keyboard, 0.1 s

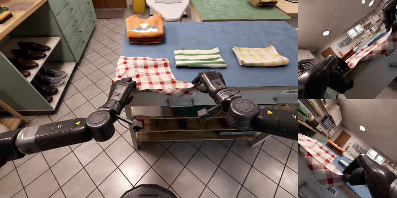R 193 417 411, -18 74 65, -19 -67 72, 0, tips 16 39 125, 22 51 126, 3 48 126, -13 47 122, -28 49 109. L -71 450 392, 18 74 65, -20 67 -71, 32, tips 15 -25 124, 21 -71 125, 4 -72 125, -12 -68 122, -28 -70 109. Base. Head 0 46. Camera 1308, 0 79 62, 100 0 0

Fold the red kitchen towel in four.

L> x7 thumb 0 5 0 index 0 -8 0 middle 0 -8 0 ring 0 -3 0 little 0 -3 0
